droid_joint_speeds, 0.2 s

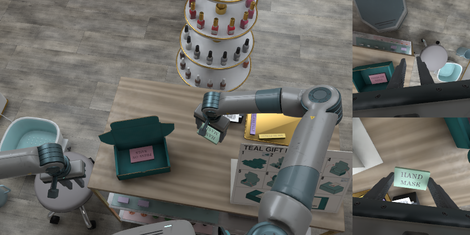R joints 90 44 -117 108 -104 66 -66, 570 -273 122, 5 -6 -100, 72 69 0, 94. L joints 105 51 -124 135 -99 68 -100, 432 255 215, 0 0 -100, 5 100 0, 30. Torso joints 834. Base. Camera 34 -37 1339, 46 -8 -88, -20 -98 -1

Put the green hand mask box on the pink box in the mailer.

[-0.08, -0.54, 0.00, 0.14, -0.18, 0.04, -0.09, 0.33, 0.00, 0.00, 0.00, -0.01, 0.00, 0.00, -0.01, 0.77, 0.002, 0.000, 0.000, 0.00]
